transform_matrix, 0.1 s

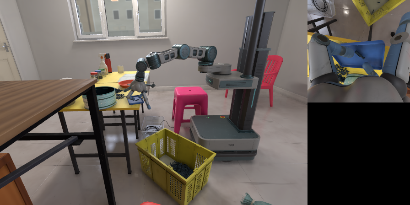R 734 281 623, 23 -20 -95, 64 77 0, 37, tips 0 -28 128, 124 0 138, 0 28 128, -124 0 138. Camera 572 1282 997, 4 -93 -36, -100 -3 -3
matrix: -0.733 0.640 0.233 0.734 0.609 0.769 -0.196 0.281 -0.304 -0.002 -0.953 0.623; gripper: 0.037; thumb: 0.000 -0.028 0.128; index: 0.124 0.000 0.138; middle: 0.000 0.028 0.128; ring: -0.124 0.000 0.138

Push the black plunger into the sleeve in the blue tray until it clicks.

matrix: -0.753 0.626 0.203 0.735 0.603 0.780 -0.167 0.283 -0.263 -0.004 -0.965 0.613; gripper: 0.038; index: 0.123 0.000 0.138; middle: 0.000 0.029 0.127; ring: -0.123 0.000 0.138
